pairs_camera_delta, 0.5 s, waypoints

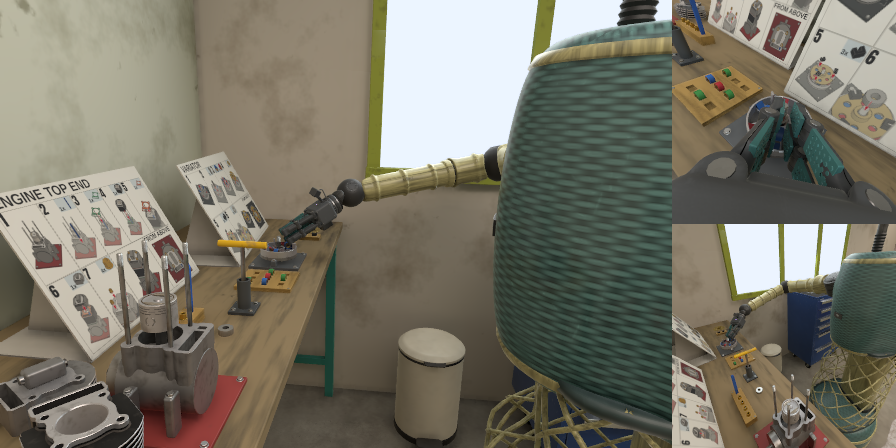R -137 30 1269, -79 54 -29, -42 -14 90, 11. Base. Camera 422, 2 -97 -24

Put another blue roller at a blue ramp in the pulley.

position x=+0 y=+8 z=+2 grip=-3 | base forward=+0 left=+0 turn_left=+0.0
